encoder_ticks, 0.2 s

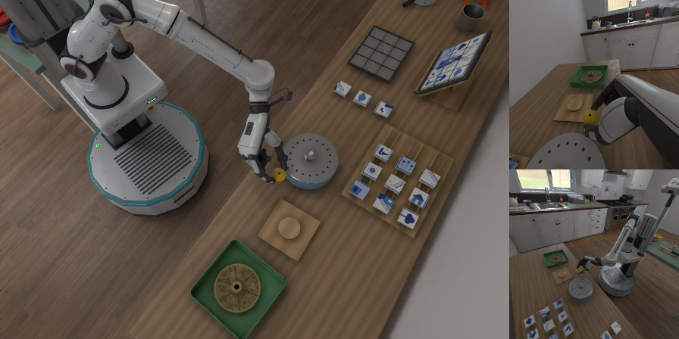R joints -33 36 89 -85 71 152, 764 214 109, 68 6 -73, 9 -100 1, 21, tips 21 36 176, 22 95 178, 9 62 91, -14 59 81, -31 59 74. Torso joints 418. Camera 1050 -104 1092, -32 25 -91, 68 74 -3
1668,2459,3060,1077,2855,3772,21,21,36,176,22,95,178,9,62,91,-14,59,81,-31,59,74,418

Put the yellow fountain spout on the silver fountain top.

1644,2451,3037,1087,2820,3737,6,23,54,172,24,78,173,9,63,90,-14,60,80,-31,59,72,418
